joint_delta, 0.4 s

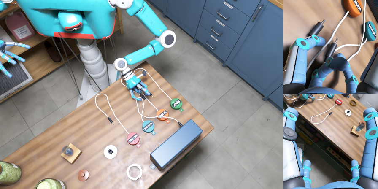R joints 38 54 -11 130 94 -71 111, 386 -142 328, 24 81 -54, 78 -49 -39, 126, tips 0 -73 123, 72 0 123, 0 72 123, -72 0 123. L joints 6 47 -47 124 -21 -100 -80, 363 390 11, 57 60 -56, 36 43 83, 66, tips 0 97 106, 22 0 123, 0 18 79, -23 0 123. Torso joints 470. Base. Camera 885 437 1086, -44 -4 -90, -8 100 -1

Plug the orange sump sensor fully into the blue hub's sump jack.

R501500499500500500500500 L499501500498500503502501t500501500i500500501m500500500r500500500 B500500500
